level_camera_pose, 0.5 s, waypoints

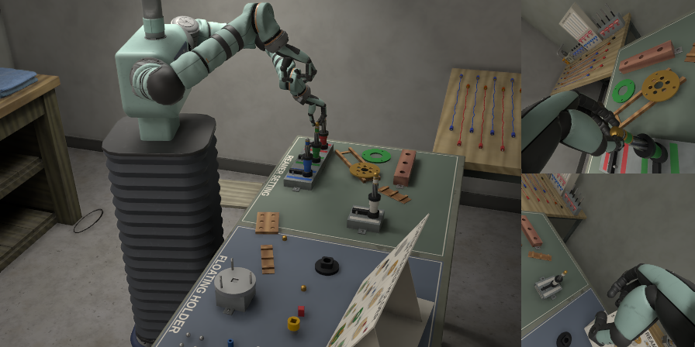R 80 560 1479, 0 100 0, 100 0 -9, 14, tips 14 21 91, 14 58 92, 5 36 62. L 169 873 1917, 0 100 0, -90 0 -43, 9, tips 12 -28 105, 20 -51 105, 5 -47 106. Base. Camera 1952, -2 49 87, 100 3 0
R520640620500600500600500491014t500500500i500500500m500500500 L542718729500600500410500457009t500500500i500500500m500500500 B500500500

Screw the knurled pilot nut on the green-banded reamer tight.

Rt500499500 L542718730499600500420499561000t501482494i498509498m500505496
